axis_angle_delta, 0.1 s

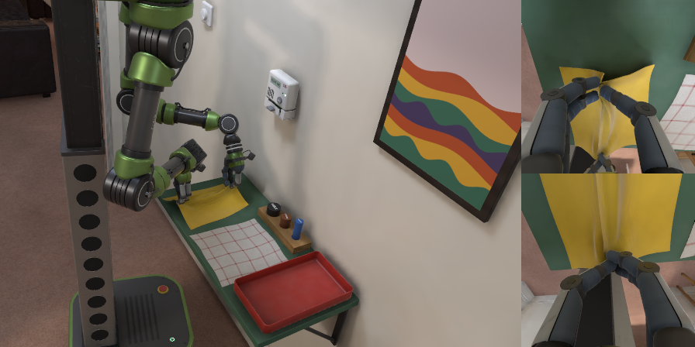R 185 -5 875, 0 0 -100, 25 -97 0, 0, tips 0 3 142, 12 6 147, -12 17 145. L 385 38 874, 0 1 -100, 23 -97 -1, 0, tips 0 -3 142, 12 -19 145, -12 -19 146. Base. Camera -78 -1355 1929, 31 77 -56, 95 -29 13

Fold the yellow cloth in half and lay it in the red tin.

right position: 0.1 -0.4 4.8; rotation: -0.82 0.53 -0.22 0.1; thumb: 0.0 1.1 -0.6; index: 0.0 -1.7 -0.8; middle: 0.0 -0.4 -0.1
left position: 0.0 -0.3 4.9; rotation: 0.19 -0.98 0.00 1.7; thumb: 0.0 -0.9 -0.5; index: 0.0 0.8 -0.3; middle: 0.0 1.1 -0.3
base: 0.0 0.0 0.0
